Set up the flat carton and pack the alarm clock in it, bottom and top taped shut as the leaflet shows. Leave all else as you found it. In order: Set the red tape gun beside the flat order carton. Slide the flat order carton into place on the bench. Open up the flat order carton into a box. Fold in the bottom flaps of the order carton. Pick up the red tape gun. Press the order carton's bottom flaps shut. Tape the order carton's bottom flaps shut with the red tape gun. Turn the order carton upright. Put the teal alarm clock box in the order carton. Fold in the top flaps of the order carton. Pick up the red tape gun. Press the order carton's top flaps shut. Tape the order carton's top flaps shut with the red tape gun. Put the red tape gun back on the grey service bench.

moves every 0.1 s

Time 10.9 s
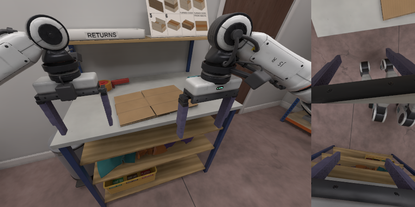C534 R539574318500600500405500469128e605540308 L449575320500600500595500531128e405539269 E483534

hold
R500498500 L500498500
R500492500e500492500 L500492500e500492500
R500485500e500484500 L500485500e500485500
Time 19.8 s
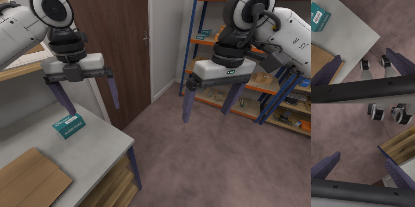C540 R543572317500600500403500474128e607538305 L454572324500600500597500525128e405537272 E486540

B500500542
L501500500 B500500526
R501500500 B500500510
R502500500 L502500501
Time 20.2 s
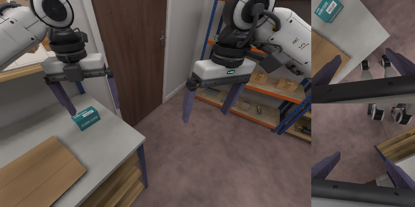C540 R543572317500600500403500474128e609538303 L454573324500600500597500525128e407537275 E486540

hold
hold
hold
E502500
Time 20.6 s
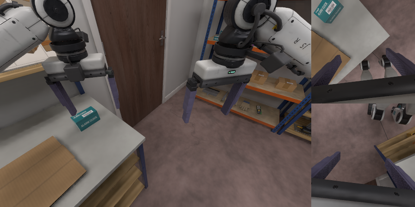C540 R544572317500600500403500474128e610538303 L454573324500600500597500525128e407537275 E486540

E516499
E543498
E577497
E608496
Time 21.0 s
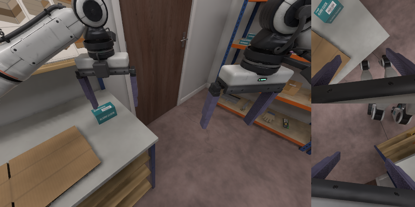C539 R561572307500600500400500495128e622538279 L475573332500600500600500505128e418537294 E498540

E630495
E639495
E635495
E618496
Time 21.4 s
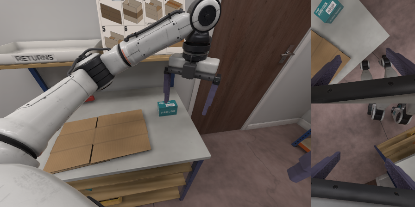C538 R592573269500600500411500545128e632539215 L530573334500600500589500455128e462538328 E528539

E589496
E554498
hold
hold
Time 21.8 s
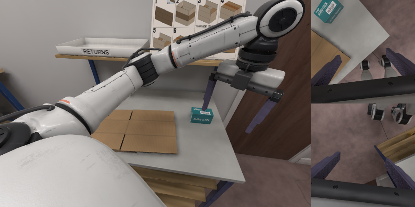C538 R600573240500600500429500570128e622539177 L560573321500600500571500430128e494538336 E545538

hold
hold
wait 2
L482506516503488500500e476491511
L463512533506477500500e453480519
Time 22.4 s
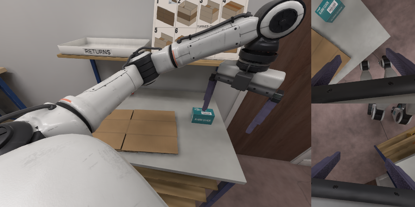C538 R600573239500600500429500571128e621539175 L558574323500600502575502434128e491536338 E546538

L454514540507473501500e445475517
L454514538507473501500e448477511
L455514537508473502500e455487507
L453513538509473503500e462498505
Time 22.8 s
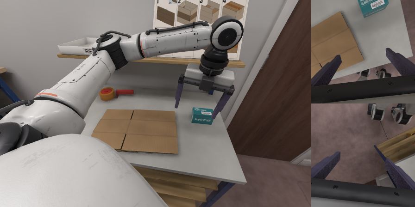C538 R600573239500600500429500571128e621539175 L539581340496599513595508470128e469528344 E546538

L453512539510474503500e464499503
L453512538511475503500e465497501
L453512537511476504500e470501500
L453512538512477504500e474504499
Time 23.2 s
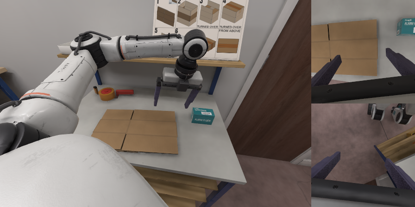C538 R600573239500600500429500571128e621539175 L520586354486596523599513505128e454528344 E546538

L453511538513478505500
L452511537513478506500
L452511536514479506500
L451512537515480506500
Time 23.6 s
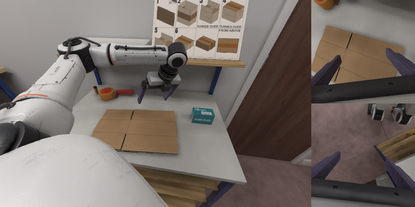C538 R600573239500600500429500571128e621539175 L499591370469589533590516541128e444532344 E546538

L452511537515482507500e486507498
L452511536515483508500e488506498
L453512536515484508500e492509499
L453513536516485509500e496511500
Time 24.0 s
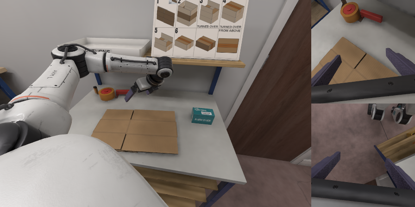C538 R600573239500600500429500571128e621539175 L475597388448575541571512570128e438535343 E546538

L453513537516486510500e498508500
L454513537516488510500
L455514536514490509500
L456515535512492508500
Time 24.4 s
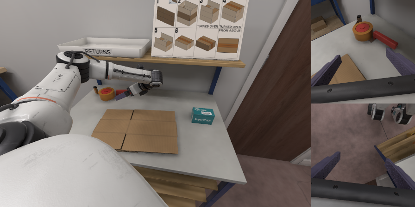C538 R600573239500600500429500571128e621539175 L457602402431558544556504583128e438540343 E546538

L457517536507496505500
L458519536
L457519535
L460517531
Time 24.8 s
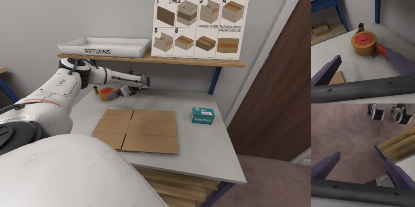C538 R600573239500600500429500571128e621539175 L435610419425550543550501587128e436545342 E546538

L476510520
L493503507
hold
hold
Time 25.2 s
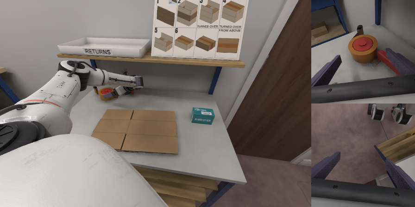C538 R600573239500600500429500571128e621539175 L428613423425550544551500586128e435546342 E546538

hold
hold
L501500501
hold
L501501500
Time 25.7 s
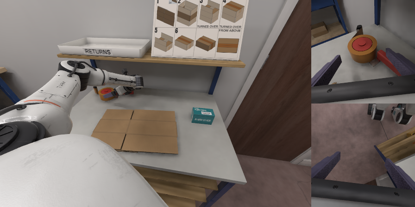C538 R600573239500600500429500571128e621539175 L429613424426550544551500586128e436546342 E546538

hold
hold
hold
L489501507
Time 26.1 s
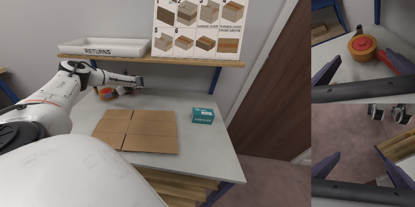C538 R600573239500600500429500571128e621539175 L429613424426550544551500586128e436546342 E546538

L477503514
L473505516e497501498
L476506514e500502500
L480508513501501500500e501504500
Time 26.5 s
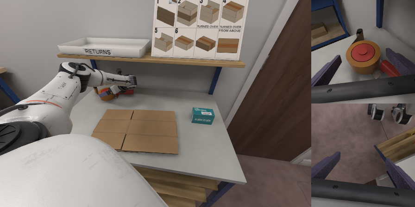C538 R600573239500600500429500571128e621539175 L417615430425550544551500586128e435547342 E546538

L483512511e504506501
L484513510
L486512509
L492508505
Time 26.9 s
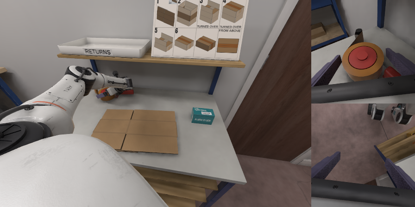C538 R600573239500600500429500571128e621539175 L411621434426550545551500586128e438551342 E546538

hold
hold
L500500500500500500484
hold
hold
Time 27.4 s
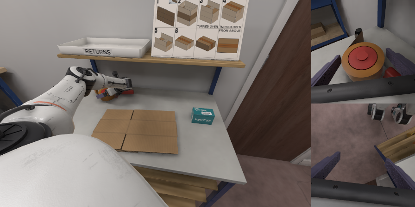C538 R600573239500600500429500571128e621539175 L411621434426550545552500586128e438551342 E546538

hold
hold
hold
L500500500500500500460
